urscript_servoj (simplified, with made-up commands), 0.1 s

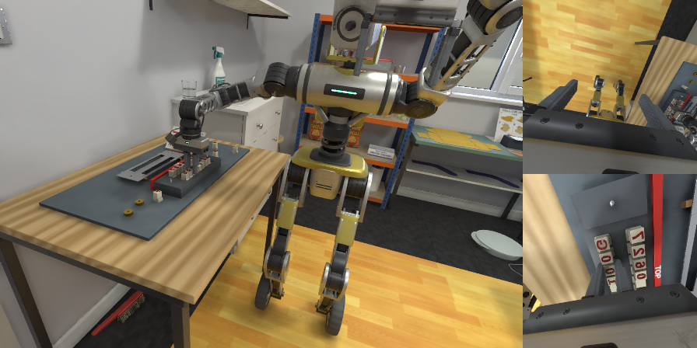R joints -48 58 42 123 -113 93 10, 237 -449 67, 0 0 -100, -1 -100 0, 17. L joints 141 11 -121 63 141 -101 42, 458 83 464, 0 0 -100, 0 -100 0, 110. Torso joints 405. Base. Camera 1000 20 491, -87 -24 -43, -31 95 9
right: servoj([-0.8380, 1.0102, 0.7300, 2.1542, -1.9713, 1.6231, 0.1818])
right: rq_move(215)
left: servoj([2.4688, 0.1928, -2.1064, 1.0914, 2.4693, -1.7579, 0.7375])
left: rq_move(0)
set_torso([0.405])
set_base([0.000, 0.000, 0.0000])

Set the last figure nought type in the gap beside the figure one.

right: servoj([-0.8378, 1.0098, 0.7309, 2.1545, -1.9713, 1.6234, 0.1819])
right: rq_move(224)
